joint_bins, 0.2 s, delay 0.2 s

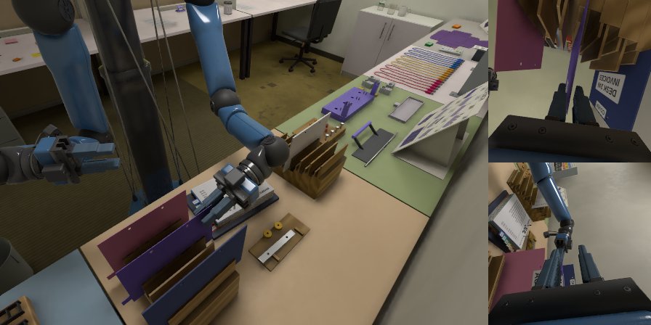R joints 52 -3 127 101 -106 35, 385 -267 270, 54 84 0, 0 0 100, 32. L joints -20 34 71 70 -75 -66, 597 -185 196, 1 -97 -26, 100 2 -6, 16. Torso joints 675. Base. Camera 869 -364 656, -50 53 -68, 70 72 5

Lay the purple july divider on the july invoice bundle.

128 128 128 128 128 128 87 128 128 128 128 128 128 1 128 128 128 128
